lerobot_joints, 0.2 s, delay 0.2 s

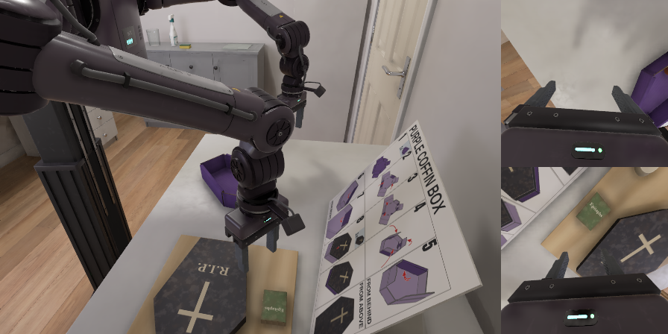R joints 90 71 -116 105 -64 -6 -7, 407 -363 876, 0 0 -100, -77 -63 0, 62. L joints 95 21 -119 79 -64 10 -69, 537 119 906, -1 0 -100, -62 -78 0, 110. Torso joints 793. Base. Camera 388 -748 1320, 2 84 -54, 100 -3 -2
{"right_j1.pos": 90.2, "right_j2.pos": 70.8, "right_j3.pos": -116.4, "right_j4.pos": 104.6, "right_j5.pos": -64.1, "right_j6.pos": -6.4, "right_j7.pos": -7.0, "right_grip.pos": 57, "left_j1.pos": 95.0, "left_j2.pos": 20.5, "left_j3.pos": -118.8, "left_j4.pos": 78.9, "left_j5.pos": -64.3, "left_j6.pos": 9.8, "left_j7.pos": -69.1, "left_grip.pos": 100, "t1.pos": 793.2, "forward.pos": 0.0, "left.pos": 0.0, "turn_left.pos": 0.0}

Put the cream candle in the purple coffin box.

{"right_j1.pos": 89.4, "right_j2.pos": 78.5, "right_j3.pos": -115.4, "right_j4.pos": 90.0, "right_j5.pos": -63.7, "right_j6.pos": -0.3, "right_j7.pos": -27.8, "right_grip.pos": 57, "left_j1.pos": 95.0, "left_j2.pos": 20.5, "left_j3.pos": -118.9, "left_j4.pos": 78.8, "left_j5.pos": -64.3, "left_j6.pos": 9.8, "left_j7.pos": -69.2, "left_grip.pos": 100, "t1.pos": 793.2, "forward.pos": 0.1, "left.pos": -0.1, "turn_left.pos": 0.0}
